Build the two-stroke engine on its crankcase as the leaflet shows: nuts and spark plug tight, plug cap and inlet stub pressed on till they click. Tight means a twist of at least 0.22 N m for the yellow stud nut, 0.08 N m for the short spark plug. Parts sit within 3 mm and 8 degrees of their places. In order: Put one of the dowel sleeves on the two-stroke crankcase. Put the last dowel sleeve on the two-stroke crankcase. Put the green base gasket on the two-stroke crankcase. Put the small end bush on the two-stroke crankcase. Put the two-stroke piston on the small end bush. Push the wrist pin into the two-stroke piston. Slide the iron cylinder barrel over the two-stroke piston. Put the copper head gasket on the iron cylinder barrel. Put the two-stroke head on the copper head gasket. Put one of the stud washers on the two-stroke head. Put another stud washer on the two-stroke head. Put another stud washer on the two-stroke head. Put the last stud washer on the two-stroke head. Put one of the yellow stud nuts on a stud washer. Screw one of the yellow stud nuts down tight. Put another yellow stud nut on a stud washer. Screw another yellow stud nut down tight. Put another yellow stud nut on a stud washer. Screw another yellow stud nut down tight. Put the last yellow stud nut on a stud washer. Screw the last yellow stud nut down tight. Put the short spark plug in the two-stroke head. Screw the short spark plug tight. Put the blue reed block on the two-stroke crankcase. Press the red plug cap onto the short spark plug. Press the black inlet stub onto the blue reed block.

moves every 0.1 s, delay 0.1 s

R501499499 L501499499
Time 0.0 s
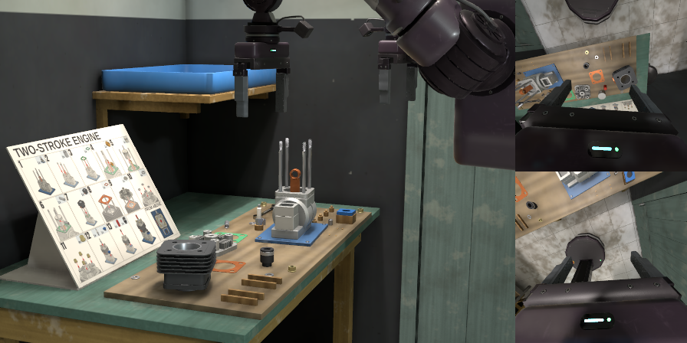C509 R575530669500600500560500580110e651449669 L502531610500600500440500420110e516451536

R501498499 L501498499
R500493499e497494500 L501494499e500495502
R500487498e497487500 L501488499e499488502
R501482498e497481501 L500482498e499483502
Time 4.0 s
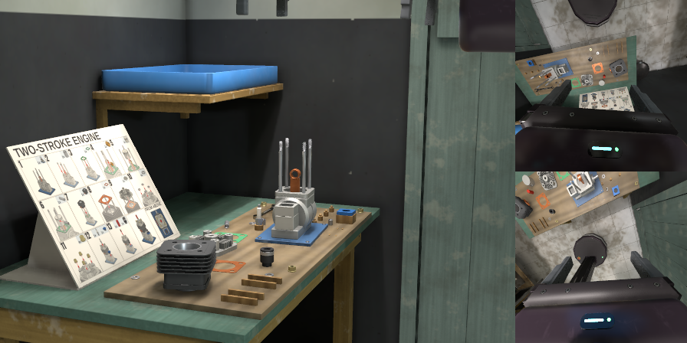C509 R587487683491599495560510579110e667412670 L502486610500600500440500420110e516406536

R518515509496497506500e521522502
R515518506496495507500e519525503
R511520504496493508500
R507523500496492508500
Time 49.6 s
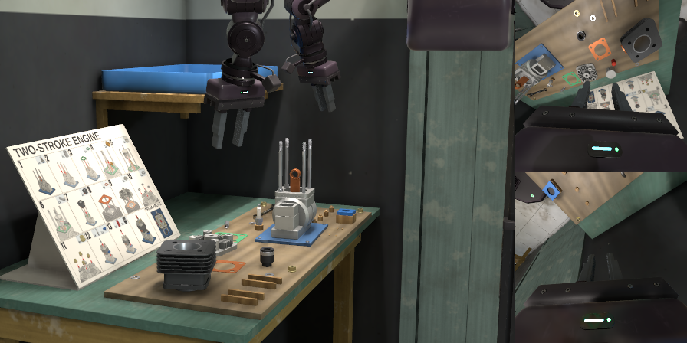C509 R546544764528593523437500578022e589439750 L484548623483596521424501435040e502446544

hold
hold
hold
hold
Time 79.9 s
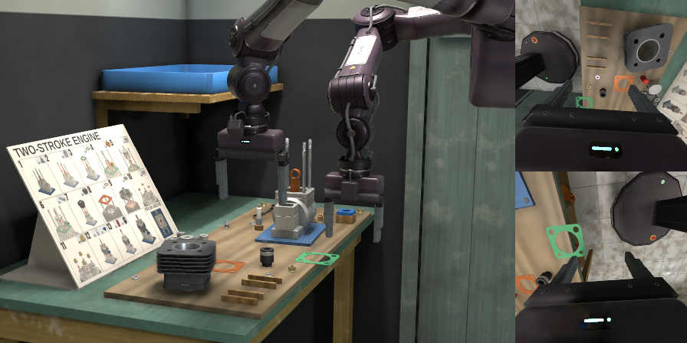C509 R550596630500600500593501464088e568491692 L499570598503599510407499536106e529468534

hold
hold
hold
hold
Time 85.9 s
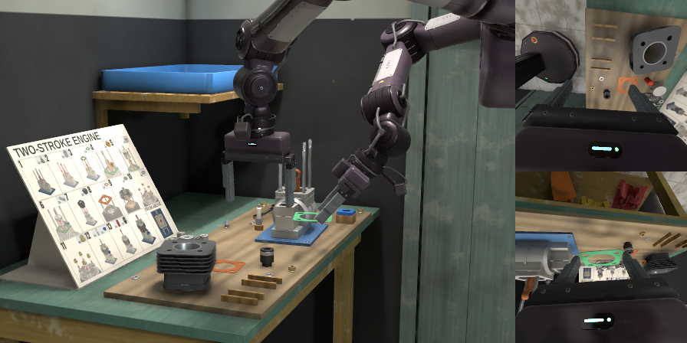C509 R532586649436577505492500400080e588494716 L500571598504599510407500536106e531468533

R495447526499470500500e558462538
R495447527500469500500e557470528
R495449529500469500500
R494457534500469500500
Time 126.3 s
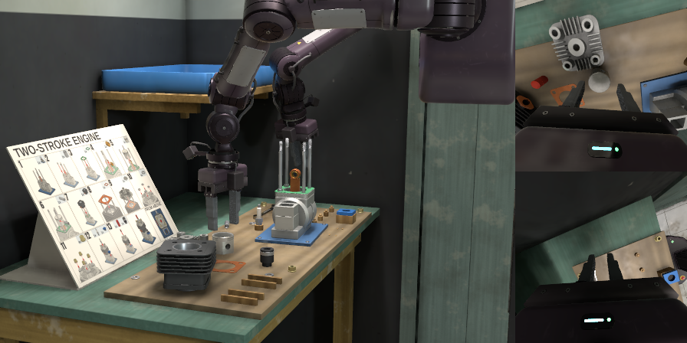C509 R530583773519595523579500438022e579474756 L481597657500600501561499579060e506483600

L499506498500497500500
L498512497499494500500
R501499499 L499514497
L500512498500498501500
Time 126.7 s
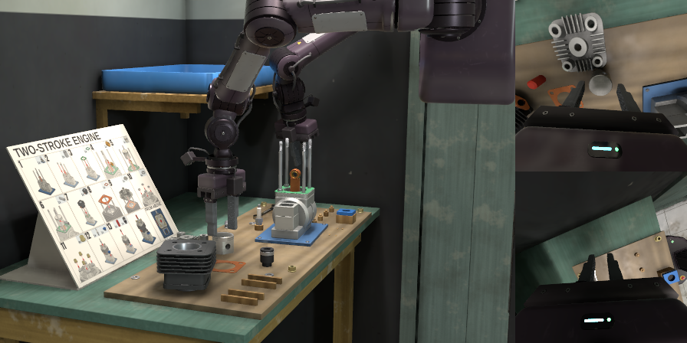C509 R530583773519595523579500438022e579474756 L480601657501600500557500582060e507486601

L501509498
L501506498
hold
hold
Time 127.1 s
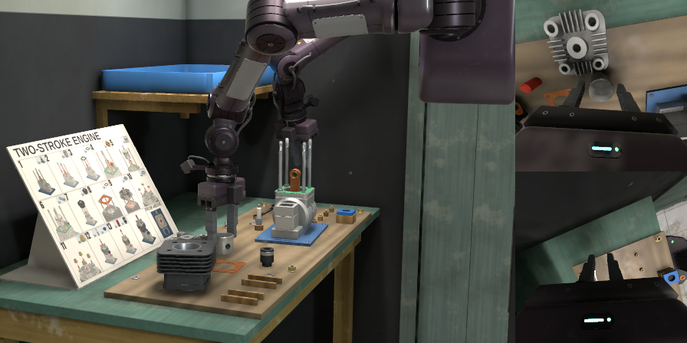C509 R530583773519595523579500438022e579474756 L480605656500600500556500583060e507489602

L501499499500500500492
hold
hold
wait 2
L500499498501500500492
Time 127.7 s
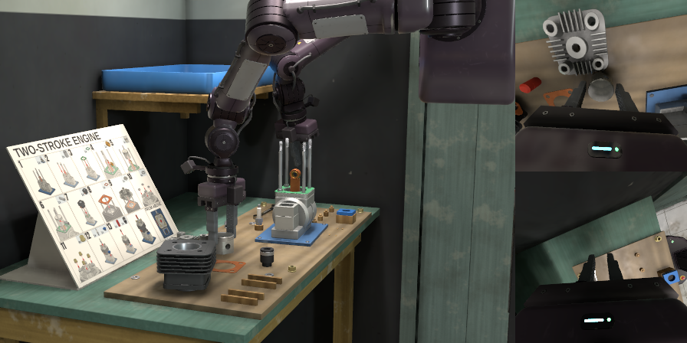C509 R530583773519595523579500438022e579474756 L480605656500600499556500583052e507489603

hold
L501499499500500500492
hold
hold
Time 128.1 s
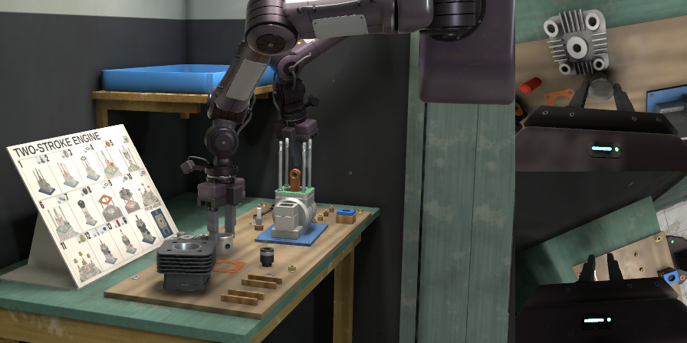C509 R530583773519595523579500438022e579474756 L480605656500600500556500583047e507489602

hold
hold
hold
hold
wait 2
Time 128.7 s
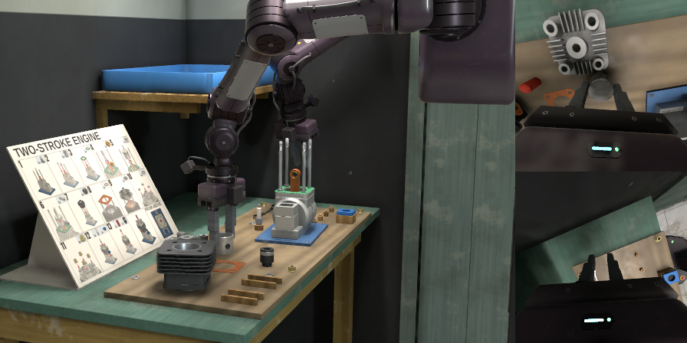C509 R530583773519595523579500438022e579474756 L480605656500600500556500583046e507489602

hold
hold
hold
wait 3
L501488499
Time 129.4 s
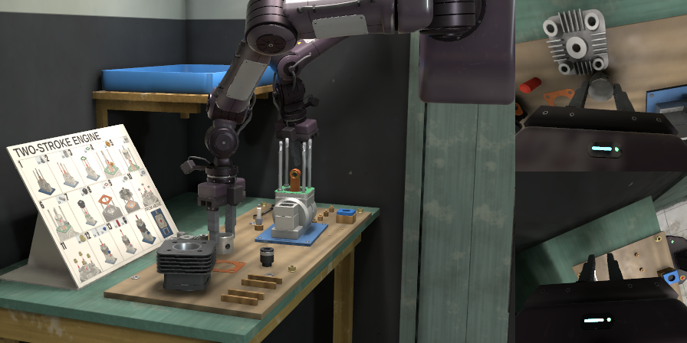C509 R530583773519595523579500438022e579474756 L480605656500600500556500583046e507489602

L501474499500501500500
L500460498500505500500
L501449498500509500500
L501443499500512500500
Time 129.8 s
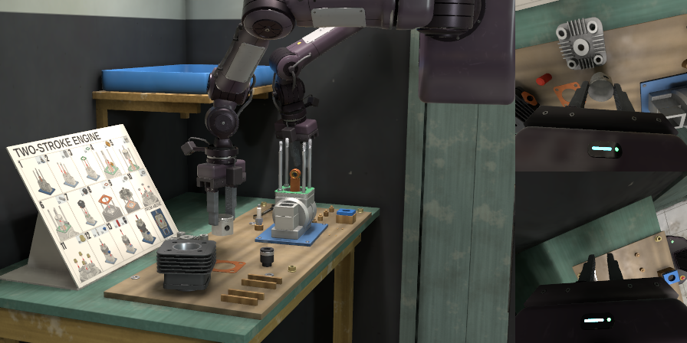C509 R530583773519595523579500438022e579474756 L480594656500600500559500581046e506482599

L501441499500514500500
L501440499500515499500
L501441499500515499500e508463497
L504445502500514500500
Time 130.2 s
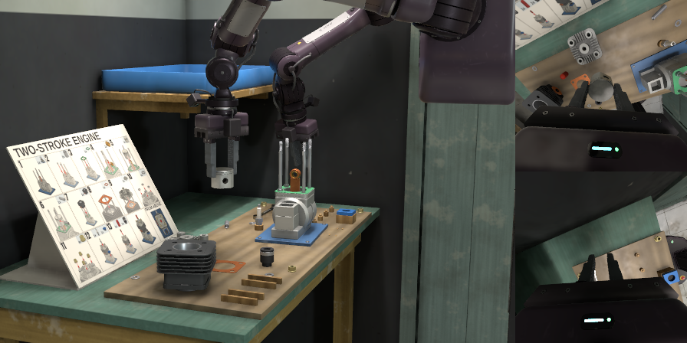C509 R530583773519595523579500438022e579474756 L480565656500600500576500564046e507466594

L509451506500514500500
L515461513500514499500
L521472519499514500500
L528483526499513500500
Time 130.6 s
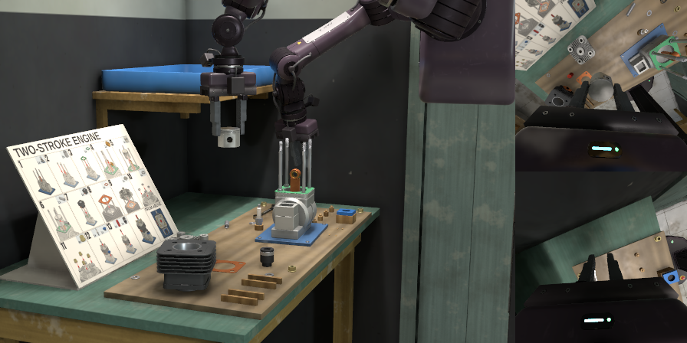C509 R530583773519595523579500438022e579474756 L485546661500600500589500546046e511452593

L534491531500513500500
L539496536501514500500
L541499538501514500500
L541502537500513500500
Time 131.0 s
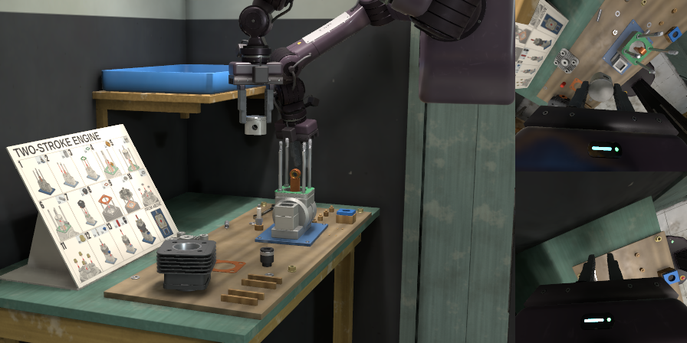C509 R530583773519595523579500438022e579474756 L500542676500600500596500526046e514449604

L539504535500513500500
L532506529501511499500
L525508522501509499500
L520510517500507500500
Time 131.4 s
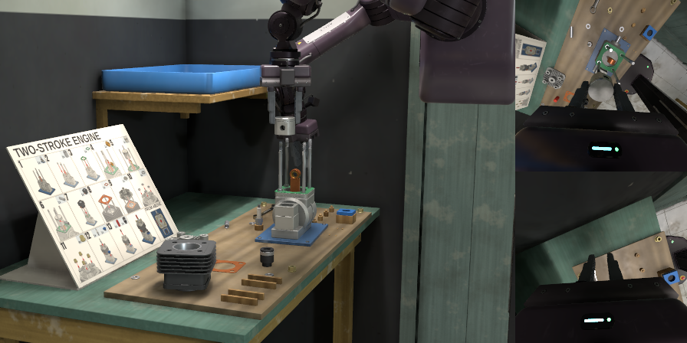C509 R530583773518596523579500438022e579474756 L516545691500600500600500508046e519450618

L517513514500506500500
L512515509e506507515
L506516504501502501500
L503515500
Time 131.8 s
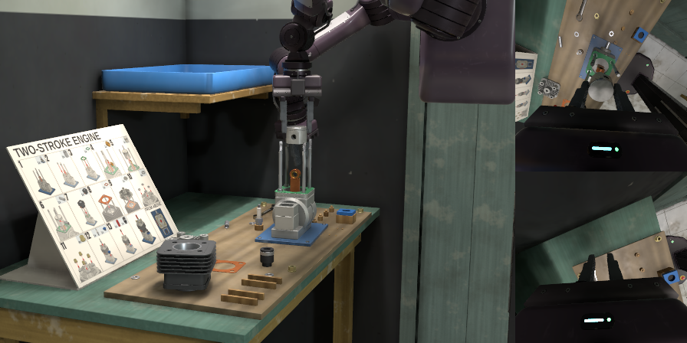C509 R530583773519596523579500438022e579474755 L522551697500600500600500501046e523453626

L501514498500500500500
L500513498
L501514499
L501514499
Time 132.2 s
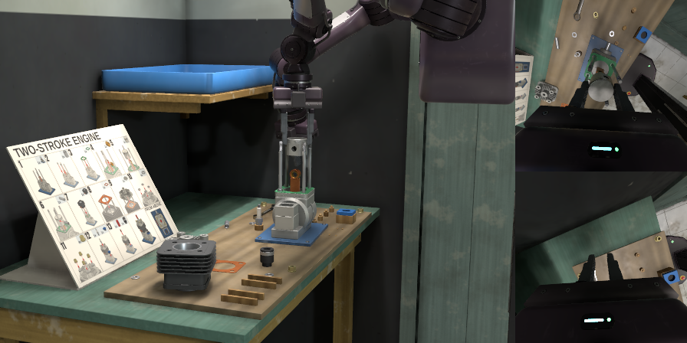C509 R530583773519595523579500438022e579474755 L522558697500600500600500500046e522457628

L501513498
L501510498
L501506498
L501503498
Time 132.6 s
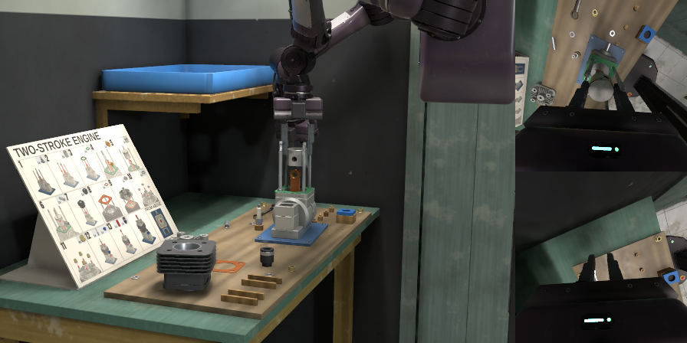C509 R530583773519595523579500438022e579474755 L523564697500600500600500500046e522460629

L501502499
hold
hold
L500499498
hold
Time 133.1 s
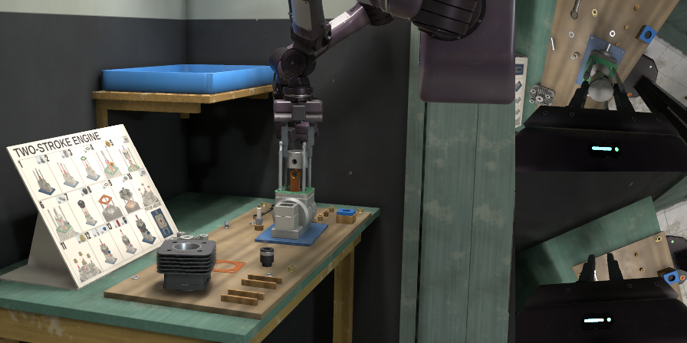C509 R530583773519595523579500438022e579474755 L523565698500600500600500500046e522461630

hold
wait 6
L500499498500498500500
L499499498500496500500
L498501498501496500500
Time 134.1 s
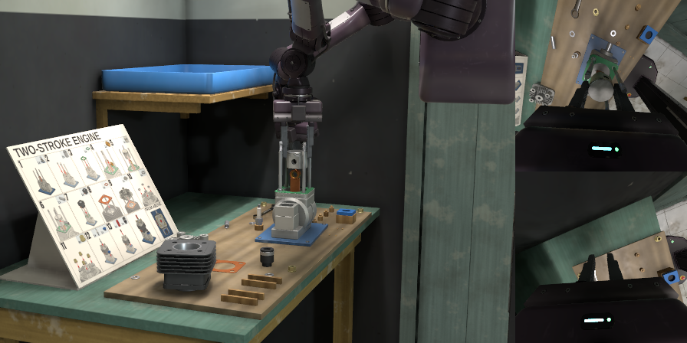C509 R530583773519595523579500438022e579474755 L522565697500600500600500503046e522461630

L499502498501497500500
L500503498
L501503499
L501502499
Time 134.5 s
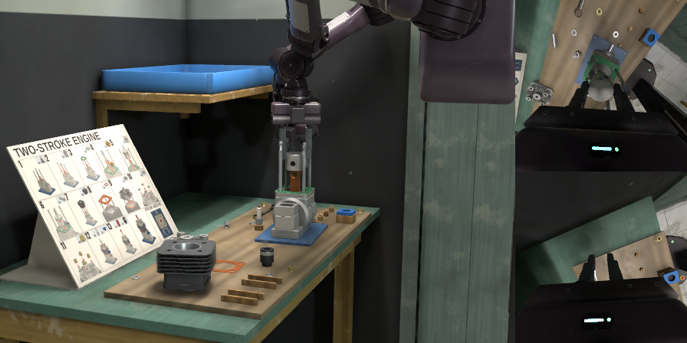C509 R530583773519595523579500438022e579474755 L521566697500600500600500506046e521463629

hold
hold
L501499498
hold
hold
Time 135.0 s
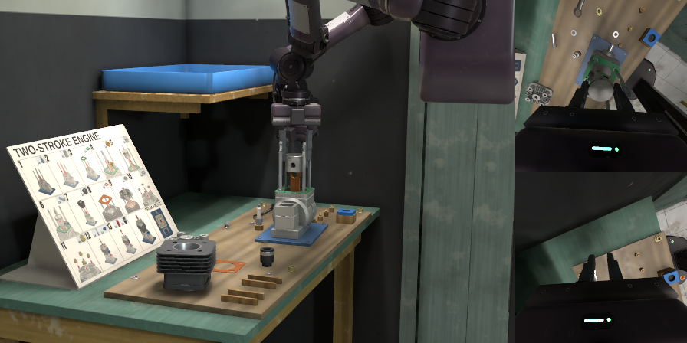C509 R530583773519595523579500438022e579474755 L521567697500600500600500506046e521463629

hold
hold
L501501498
L501503498
L501503498
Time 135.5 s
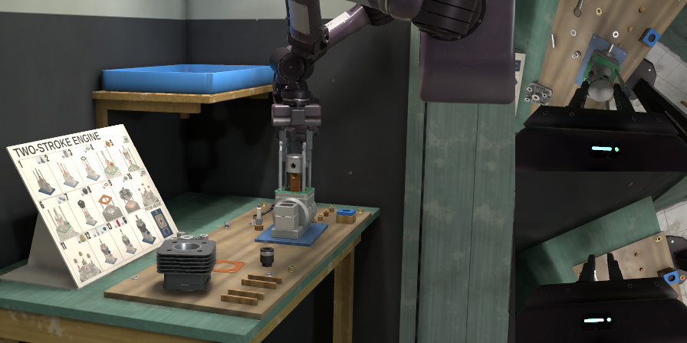C509 R530583773519595523579500438022e579474755 L522568697500600500600500506046e521463629

hold
hold
hold
hold
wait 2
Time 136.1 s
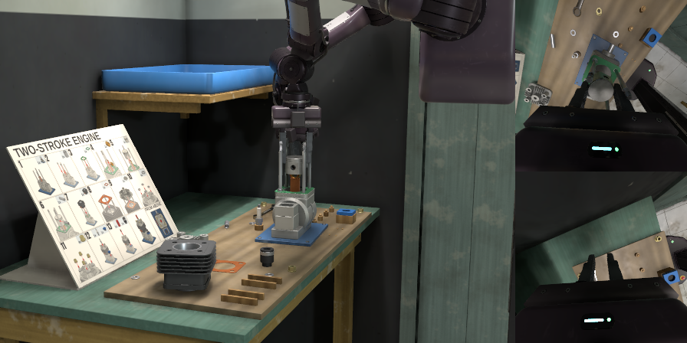C509 R530583773519595523579500438022e579474755 L522568697500600501600500506046e521464630

hold
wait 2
L500505498
L500511498
L501511497
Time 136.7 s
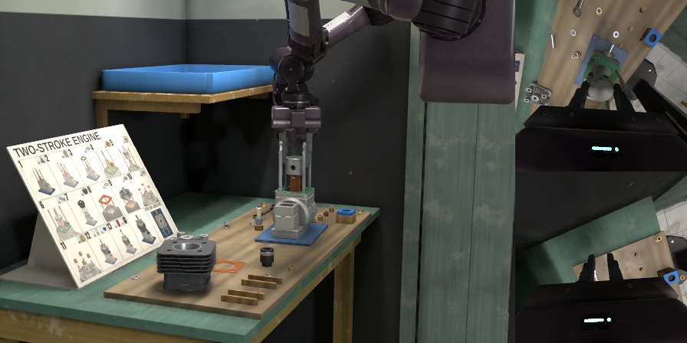C509 R530583773519595523579500438022e579474755 L522569697500600501600500506046e521464630

L501508497
L501504497
L501501497
hold
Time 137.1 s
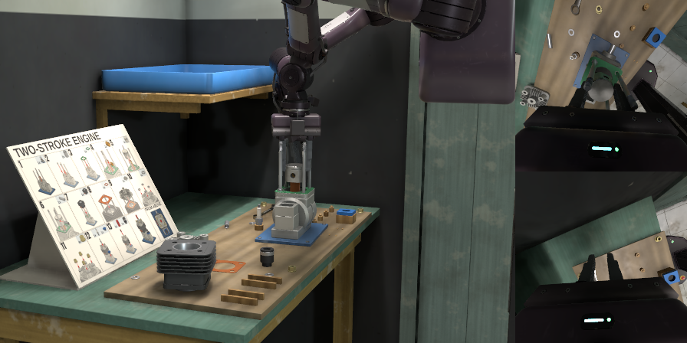C509 R530583773519596523579500438022e579474755 L522573697500600501600500506046e520467630

hold
hold
hold
L501500497499500500510
hold
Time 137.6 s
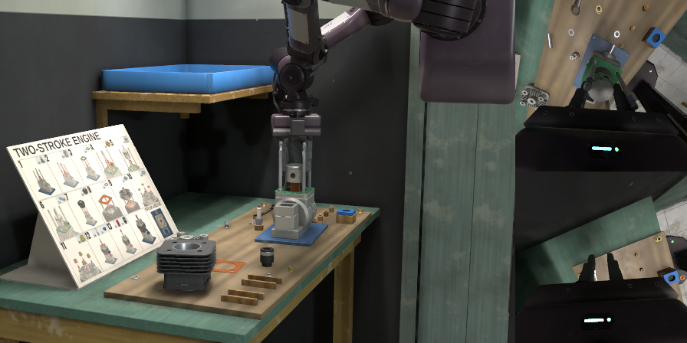C509 R530583773519596523579500438022e579474755 L522573697500600501600500506046e520467630

hold
L501500497500500500500
hold
hold
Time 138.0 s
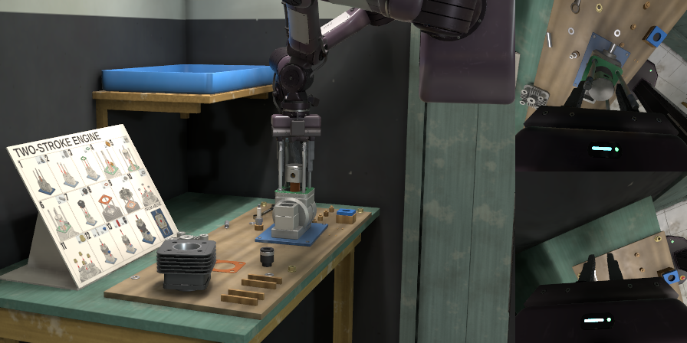C509 R530583773519595523579500438022e579474755 L521573697500600500600500506056e521467630

hold
hold
hold
L501487499
L500475499
